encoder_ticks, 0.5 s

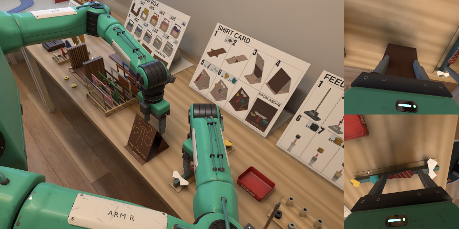R joints 71 34 -88 97 73 -83 -40, 582 -135 42, 1 0 -100, -97 -23 -1, 92. L joints 80 25 -94 107 78 -85 -82, 504 42 91, 0 1 -100, 27 -96 -1, 70. Torso joints 608. Base. Camera 266 -572 751, 33 65 -68, 90 -44 1
2858,2433,1052,3151,2878,1099,1595,92,2954,2337,978,3267,2940,1080,1120,70,608,0,0,2048

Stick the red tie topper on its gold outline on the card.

2853,2432,1055,3147,2876,1098,1592,74,2953,2336,977,3266,2939,1081,1120,70,609,0,0,2048
